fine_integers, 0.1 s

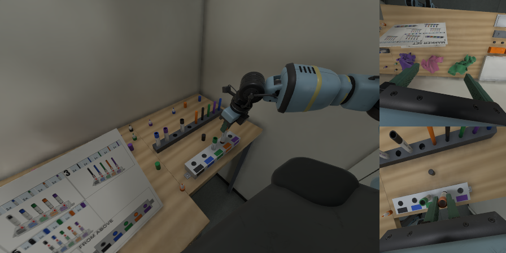R 476 -390 127, 26 5 -96, 17 -99 0, 19. L 464 374 490, 0 0 -100, 0 100 0, 110. Base. Head -31 42. Camera 182 -43 525, 63 -38 -67, -51 -86 0
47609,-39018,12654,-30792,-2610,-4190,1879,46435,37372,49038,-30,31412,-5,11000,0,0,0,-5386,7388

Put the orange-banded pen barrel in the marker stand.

47696,-39069,12255,-30796,-2602,-4174,0,46429,37373,49030,-32,31414,-4,11000,-16,-23,-1,-5385,7387
